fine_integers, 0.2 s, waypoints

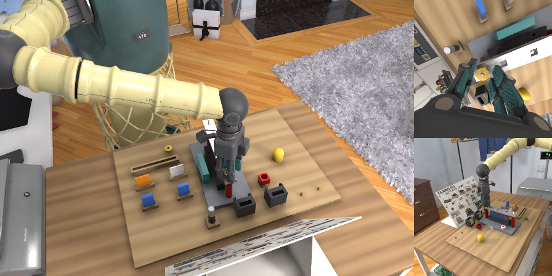R 787 -39 156, 0 -1 -100, -53 85 -1, 35. Base. Camera 1249 -379 894, -59 35 -73, 55 83 -4
78675,-3946,15645,-8639,30175,-119,3537,0,0,0

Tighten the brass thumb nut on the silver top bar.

78688,-3975,15597,-10242,29641,-100,199,-5,1,-3
